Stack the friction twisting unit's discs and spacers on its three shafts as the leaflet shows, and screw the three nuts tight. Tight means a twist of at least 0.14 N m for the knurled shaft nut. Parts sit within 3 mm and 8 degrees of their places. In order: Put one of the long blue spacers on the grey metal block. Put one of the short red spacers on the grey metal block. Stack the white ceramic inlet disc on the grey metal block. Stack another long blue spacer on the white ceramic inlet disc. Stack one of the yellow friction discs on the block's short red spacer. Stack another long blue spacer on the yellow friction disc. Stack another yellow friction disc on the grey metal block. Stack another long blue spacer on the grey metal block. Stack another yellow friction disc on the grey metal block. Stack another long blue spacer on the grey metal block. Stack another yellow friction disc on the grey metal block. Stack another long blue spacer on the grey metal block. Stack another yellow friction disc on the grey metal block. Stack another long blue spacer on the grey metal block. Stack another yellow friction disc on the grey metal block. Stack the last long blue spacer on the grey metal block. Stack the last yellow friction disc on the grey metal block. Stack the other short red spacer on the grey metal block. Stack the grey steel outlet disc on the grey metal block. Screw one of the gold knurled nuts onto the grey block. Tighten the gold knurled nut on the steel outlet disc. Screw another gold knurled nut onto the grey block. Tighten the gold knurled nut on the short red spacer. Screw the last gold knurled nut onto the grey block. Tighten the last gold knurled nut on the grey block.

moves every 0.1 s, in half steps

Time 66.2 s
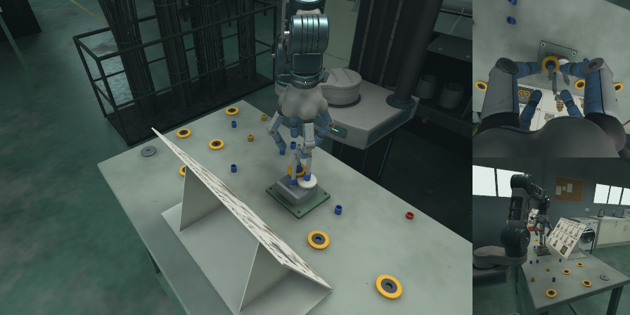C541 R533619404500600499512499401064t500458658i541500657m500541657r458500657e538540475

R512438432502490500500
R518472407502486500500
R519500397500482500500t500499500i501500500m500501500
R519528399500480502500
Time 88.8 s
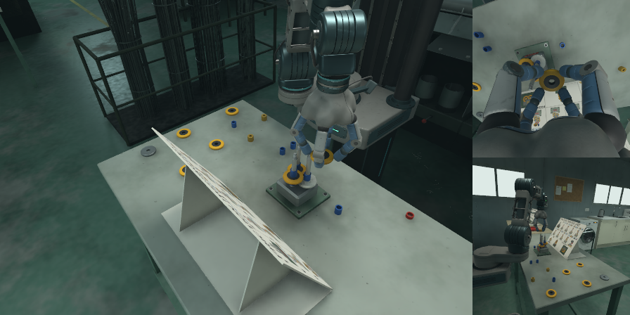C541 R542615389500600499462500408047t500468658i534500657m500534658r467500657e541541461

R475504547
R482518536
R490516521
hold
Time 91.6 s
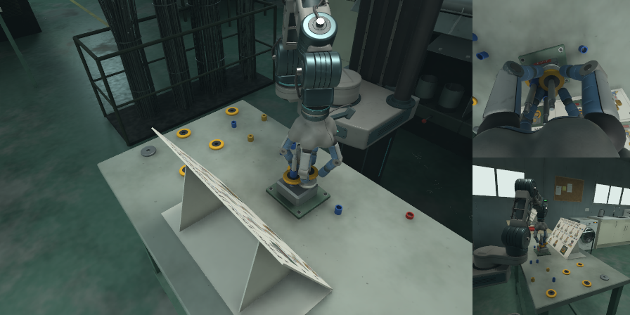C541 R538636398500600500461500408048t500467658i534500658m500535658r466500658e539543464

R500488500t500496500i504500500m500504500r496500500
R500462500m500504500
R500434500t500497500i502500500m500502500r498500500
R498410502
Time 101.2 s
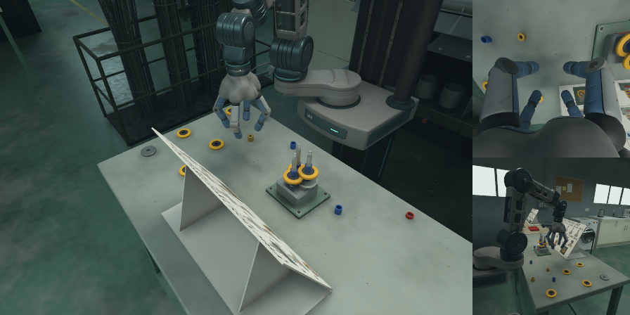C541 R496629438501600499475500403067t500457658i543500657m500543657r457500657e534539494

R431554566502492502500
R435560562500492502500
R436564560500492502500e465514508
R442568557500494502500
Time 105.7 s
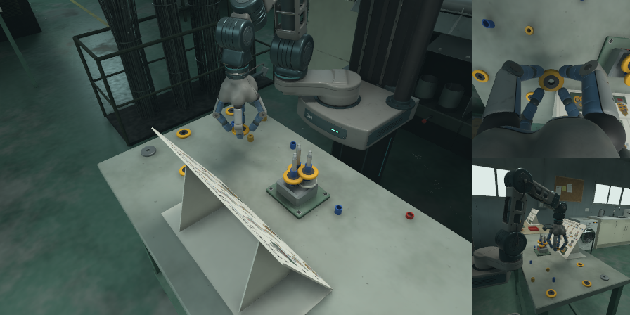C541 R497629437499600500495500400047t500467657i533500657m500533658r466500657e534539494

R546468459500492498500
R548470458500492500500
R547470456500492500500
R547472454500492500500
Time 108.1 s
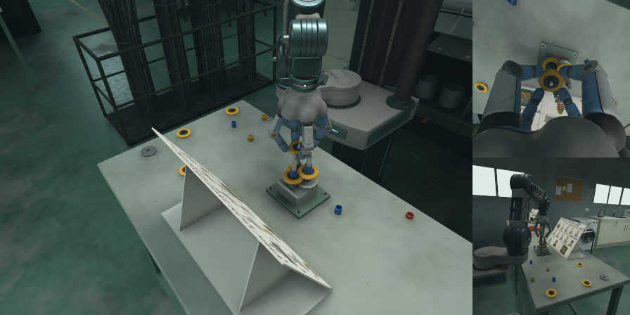C541 R532624405500600500512500401047t500467657i533500657m500533658r466500657e538540474

R500548500
R500552500
R500542502
R500524502
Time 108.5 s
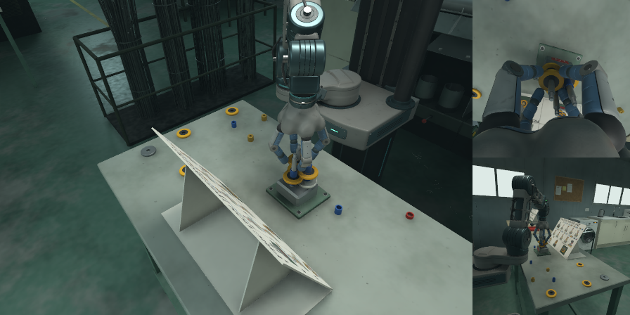C541 R533633405500600500512500401047t500467657i533500657m500533658r466500657e538540471

R500508500
hold
hold
Rt500502500i498500500m500497499r502500500
R500496500t500499500i501500500m500499500r501500500
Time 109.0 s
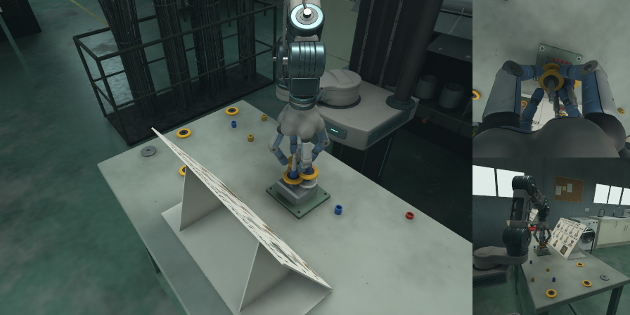C541 R533634405500600500512500401048t500467658i533500657m500534658r466500657e538540471

R500494500t500498500i502500500m500502500r498500500
R500490500t500497500i504500500m500504500r496500500
R500466500i503500500r497500500
R500440502t500498500r499500500
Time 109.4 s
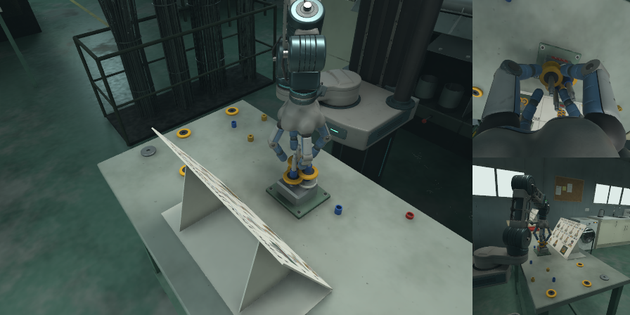C541 R532629405500600500512500401054t500464658i537500657m500537658r463500657e538540472

R501416506
R502410518
R504440550r499500500
R508480584
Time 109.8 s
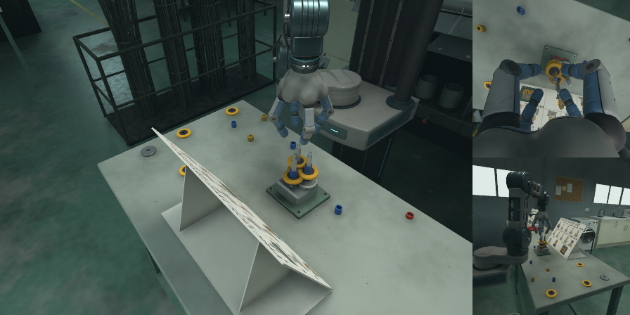C541 R533615412500600499512499401055t500463658i537500657m500538658r463500657e539538481

R509520600
R511544597
R510560589
R508568584
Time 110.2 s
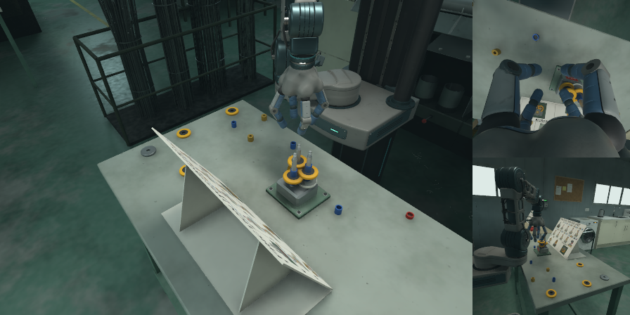C541 R535624432500600499512499401055t500463658i537500657m500538658r462500657e540538499

R507576578
R508580572
R507584562
R506584552e510490501
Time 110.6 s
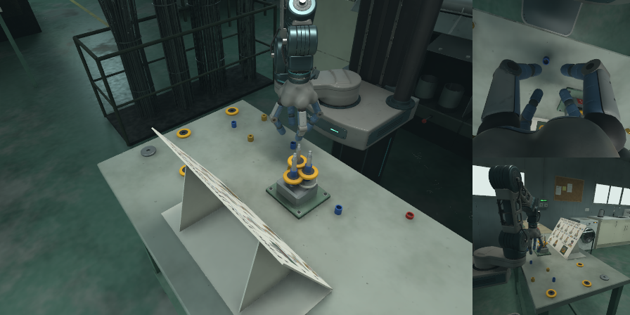C541 R537641446500600500512500401055t500463658i537500657m500538658r462500657e540539508

R504574536e512494483
R505564528e515502476
R503538510
hold
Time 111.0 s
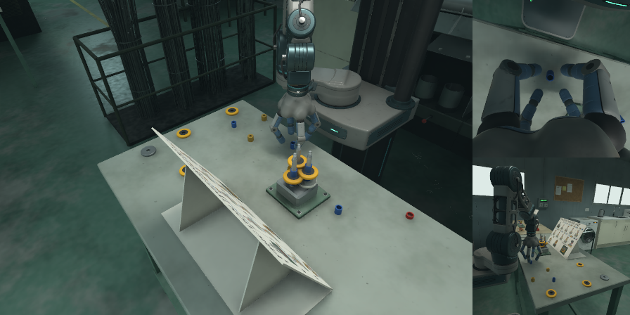C541 R537652450500600500512500401056t500463658i537500657m500538658r462500657e542539504

hold
hold
R498514500t500513500i489500500m500488500r512500500
R496526502m500487500
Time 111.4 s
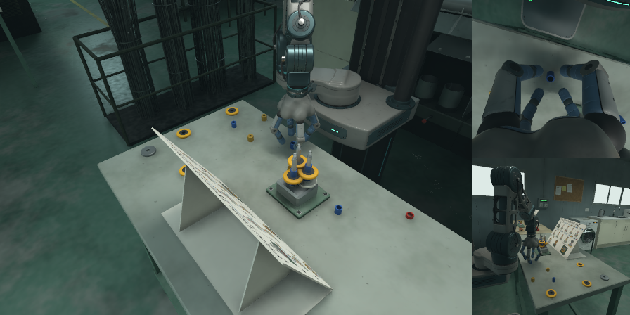C541 R537654450500600500512500401043t500470658i532500657m500532658r467500658e541539503

R498528502t500513500i488500500m500487500r512500500e504508483
R500520502t500509500i488500500m500487500r513500500
R500510502i489500500m500494500r511500500
Rt500505500i495500500m500494500r506500500
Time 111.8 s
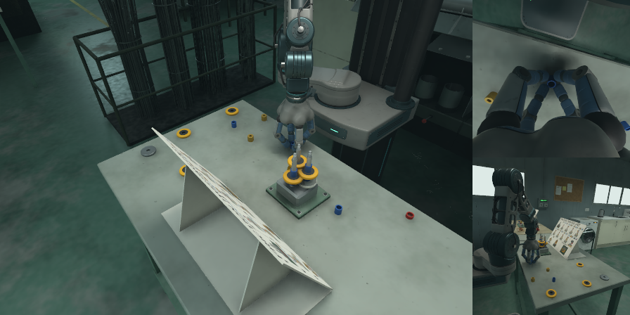C541 R537657450500600500512500401019t500481658i519500658m500520658r482500658e542540500

Rt500504499i498500499m500496499r503500499
Rt500508496i491500495m500488495r509500495
Rt500501500i498500500m500498500r502500500
Rm500499500
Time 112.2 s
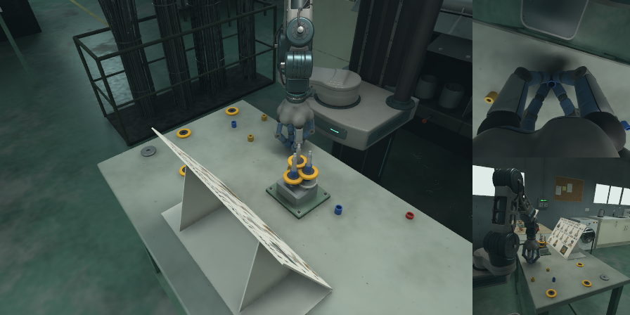C541 R537657450500600500512500401015t500483658i517500657m500518658r483500658e542540500

Rt500502499i498500499m500496498r503500499
Rt500506497i493500496m500490495r508500496
Rm500491496r507500496
Rt500504498i496500498m500494497r505500497
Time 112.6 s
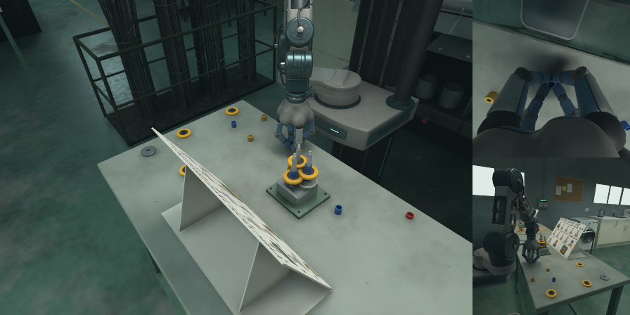C541 R537657450500600500512500401013t500484657i517500657m500517658r484500657e542540500

hold
Ri495500498m500493497
R500496500t500505498i494500497m500492496r507500497
R500492500t500506497i493500496m500491495r508500496
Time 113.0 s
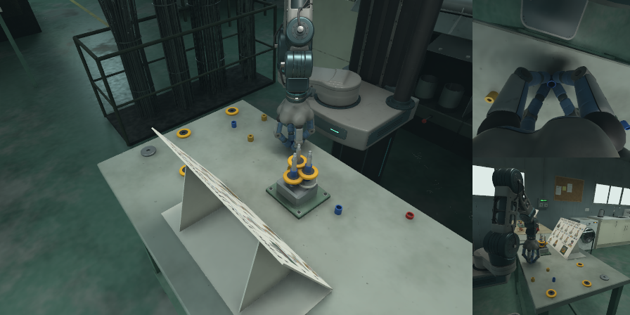C541 R537657450500600500512500401013t500484657i517500657m500517657r484500657e542540500

R500488500
R500482500m500491496
R500468496t500507497i491500496m500489495r510500495
R499452488t500508496i489500495m500487494r512500494
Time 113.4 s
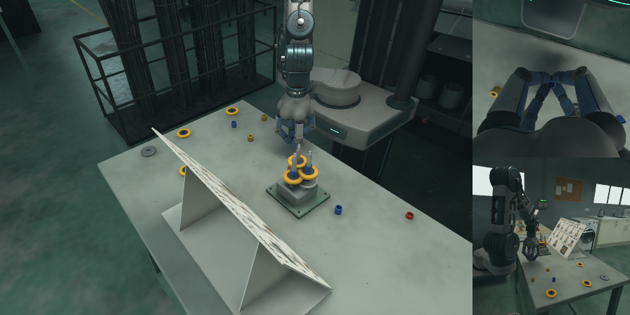C541 R537651450500600500512500401013t500484657i517500656m500517657r484500657e542539503

R497434472
R495422454
R495420438
R494420428
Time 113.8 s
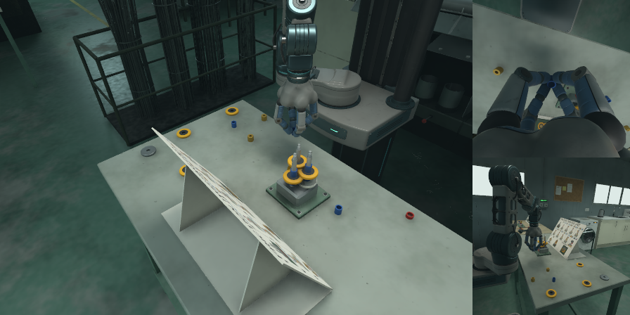C541 R536635440500600500512500401013t500485657i516500656m500516657r484500657e541539505

R493424422
R493428418
R492432414
R490436413
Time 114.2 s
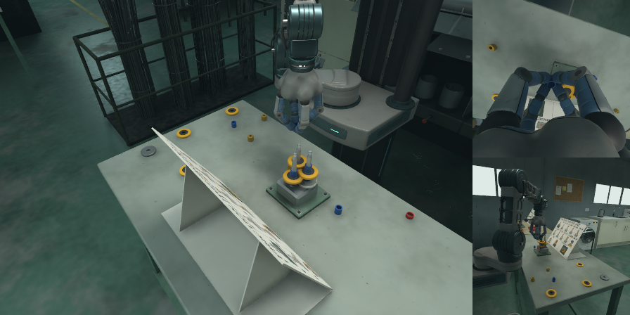C541 R534620423500600500512500401013t500485657i516500656m500516657r484500657e539539495

R492446410
R492458412
R494486430
R495512452
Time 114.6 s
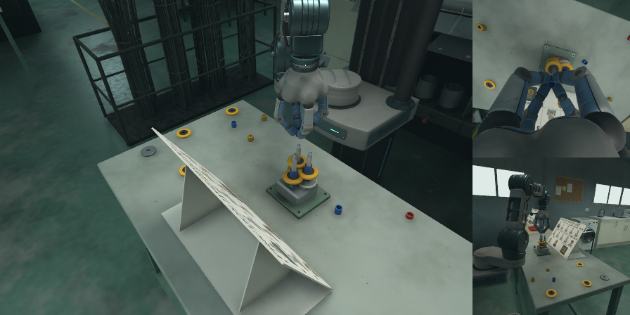C541 R533614407501600500512500401013t500485657i516500656m500516657r484500657e538541480

R497518476
hold
hold
hold
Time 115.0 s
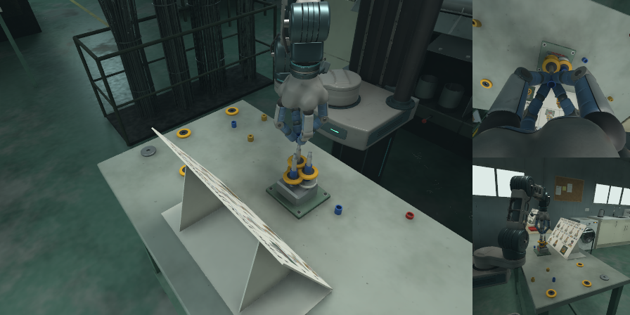C541 R532615405500600500512500401013t500485657i516500656m500516657r484500657e537542476

R500508502
R502518502
R502522502
R500522500
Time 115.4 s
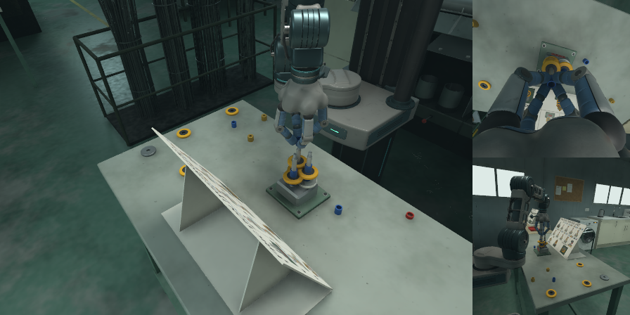C541 R533619405500600500512500401013t500485657i516500656m500516657r484500657e537542476

R500520500
R500522500
R500530500
R500540500
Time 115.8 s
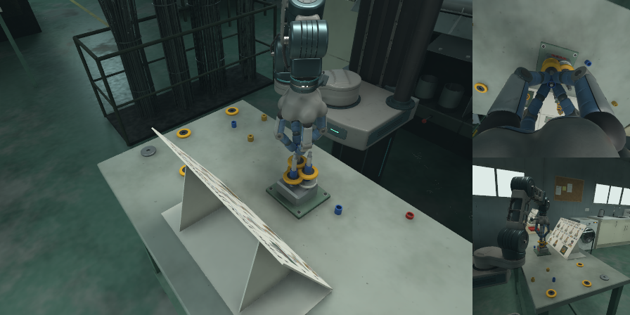C541 R533625405500600500512500401013t500485657i516500656m500516657r484500657e537542475

R500542502
R500534502
R500520502
hold
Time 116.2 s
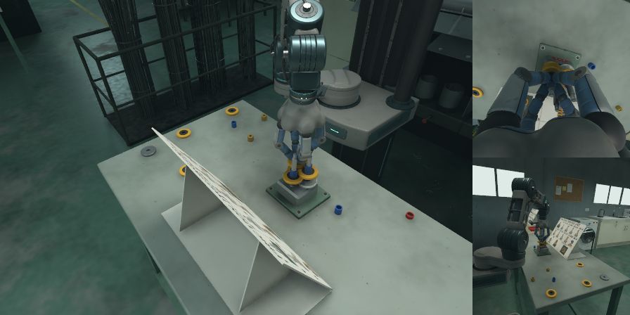C541 R533631405500600500512500401013t500485657i516500656m500516657r484500657e537543474

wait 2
R500498500t500504498i495500497m500494497r506500497
R500496500t500499500i501500500m500499500r501500500
R500494500t500498500i502500500m500502500r498500500
R500488500t500496500i504500500m500504500r496500500
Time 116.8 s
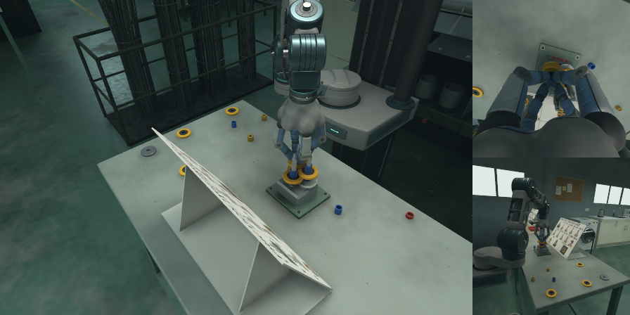C541 R532630405500600500512500401017t500483657i518500657m500519658r482500657e537543474

R500462502t500489500i511500500m500511500r489500500
R500434502t500478500i522500500m500522499r477500500
R493410505500498500500t500478500i521500501m500522500r478500500
R483398510500494500500i515500501
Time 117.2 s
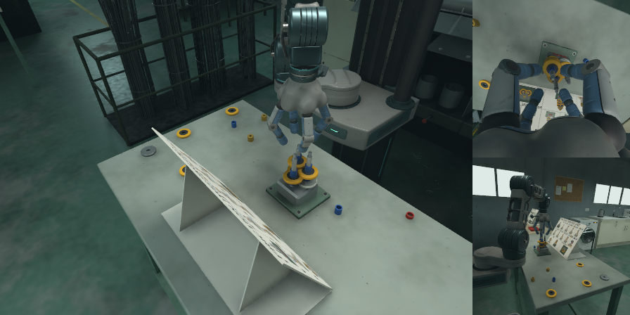C541 R532615406500600499513499401060t500460657i539500657m500539657r461500657e537542477

R459404525500490500500r493500500
R436418537500486500500
R414442544502486500500
R401464546502484502500
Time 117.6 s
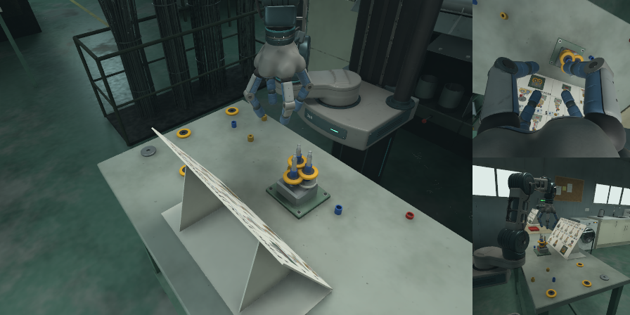C541 R517600413500600499522499403068t500457657i543500658m500544658r457500657e535540483

R392484544502484502500
R390498541500484500500
R391514537500486500500
R391526531500486500500
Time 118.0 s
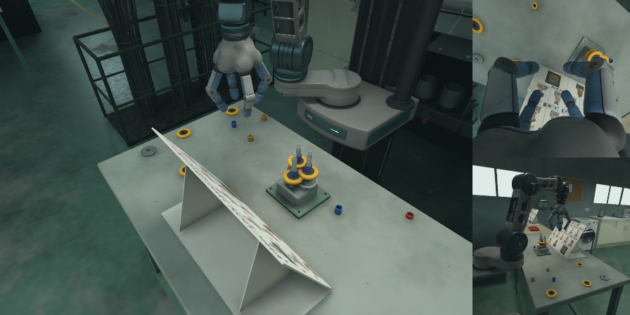C541 R495601422501600500533499406068t500457657i543500658m500544658r457500657e530541485

R392536526500486502500
R396546522500484502500
R403560517500484502500e456530487
R409574512498486502500e452534485
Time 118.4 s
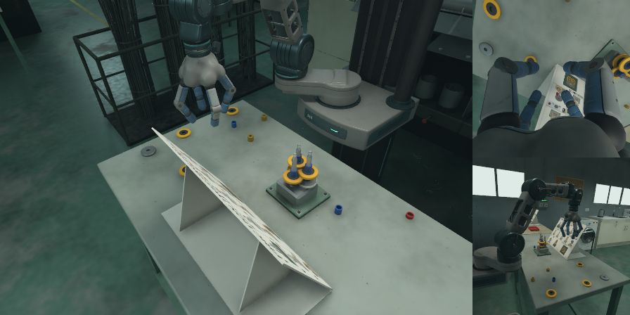C541 R474612426501600500544500410068t500457657i543500658m500544658r457500657e520546482

R419584509498486502500
R428590504500484502500
R440598501500484502500
R452606499498486502500
